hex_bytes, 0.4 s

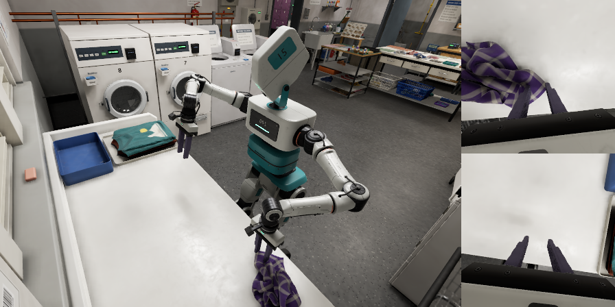R -191 676 960, -15 98 -14, -59 3 81, 50. L 175 866 560, 0 100 0, -62 0 78, 39. Base. Camera 1731, 3 57 82, 100 -6 0

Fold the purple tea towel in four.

8008008008008008009BB801800820800800800B22800800800
